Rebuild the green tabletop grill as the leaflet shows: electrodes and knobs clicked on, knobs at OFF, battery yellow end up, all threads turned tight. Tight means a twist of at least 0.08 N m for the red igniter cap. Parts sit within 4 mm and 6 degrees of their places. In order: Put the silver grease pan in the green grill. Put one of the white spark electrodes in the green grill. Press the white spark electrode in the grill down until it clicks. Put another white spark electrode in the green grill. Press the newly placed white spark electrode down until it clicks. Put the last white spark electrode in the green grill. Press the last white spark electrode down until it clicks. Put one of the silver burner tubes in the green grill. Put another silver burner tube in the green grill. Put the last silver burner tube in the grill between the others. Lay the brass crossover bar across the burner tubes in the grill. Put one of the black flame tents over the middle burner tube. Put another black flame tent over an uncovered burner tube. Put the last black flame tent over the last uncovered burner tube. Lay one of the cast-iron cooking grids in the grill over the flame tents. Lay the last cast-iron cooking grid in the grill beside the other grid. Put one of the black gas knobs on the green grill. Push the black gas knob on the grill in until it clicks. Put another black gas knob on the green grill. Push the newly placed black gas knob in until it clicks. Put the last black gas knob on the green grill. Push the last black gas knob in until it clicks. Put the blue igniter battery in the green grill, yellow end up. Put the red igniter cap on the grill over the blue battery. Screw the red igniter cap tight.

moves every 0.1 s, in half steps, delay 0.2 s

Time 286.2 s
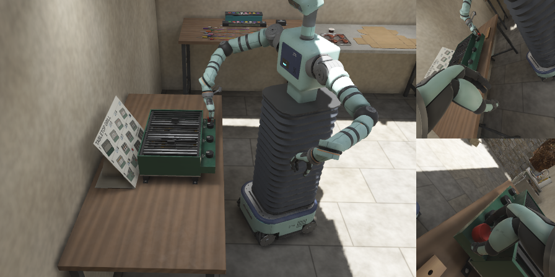C536 R507765658500600502523502403026t512512604i513566605m505537562e529698742 L593730509500600500563500422026t513480605i518442605m504441605e657686539

R502496500500416500500
R502496500500462500500
hold
hold
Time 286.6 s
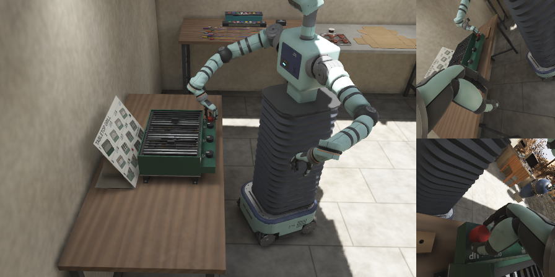C536 R507765657500600500581500442026t512512604i513566605m505537562e527700724 L593730508500600500563500422026t513480605i518442605m504441605e657686539

hold
hold
hold
R500500500
